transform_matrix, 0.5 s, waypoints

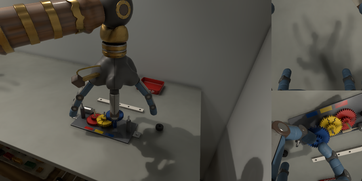R 500 -620 66, 0 0 -100, 90 43 0, 12, tips 0 -15 163, 120 0 175, 1 17 163, -119 0 175. L 516 76 135, -13 -71 -69, -94 -12 31, 195, tips 0 110 179, 110 0 179, 0 -110 179, -110 0 179. Base. Camera 142 -796 374, 82 26 -50, 34 -94 6
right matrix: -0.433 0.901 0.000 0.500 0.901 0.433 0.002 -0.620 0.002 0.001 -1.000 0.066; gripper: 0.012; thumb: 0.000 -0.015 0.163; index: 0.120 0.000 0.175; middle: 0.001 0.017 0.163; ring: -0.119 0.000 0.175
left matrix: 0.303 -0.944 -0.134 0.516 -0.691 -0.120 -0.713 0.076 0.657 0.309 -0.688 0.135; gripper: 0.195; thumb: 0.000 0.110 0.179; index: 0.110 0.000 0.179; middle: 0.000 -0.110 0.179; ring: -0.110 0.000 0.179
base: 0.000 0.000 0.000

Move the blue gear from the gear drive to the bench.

right matrix: -0.433 0.901 -0.001 0.432 0.901 0.433 0.004 -0.637 0.004 0.001 -1.000 0.092; gripper: 0.000; thumb: 0.000 -0.002 0.153; index: 0.115 0.000 0.178; middle: 0.000 -0.003 0.148; ring: -0.116 0.000 0.177
left matrix: 0.302 -0.944 -0.134 0.516 -0.691 -0.120 -0.713 0.076 0.657 0.308 -0.688 0.135
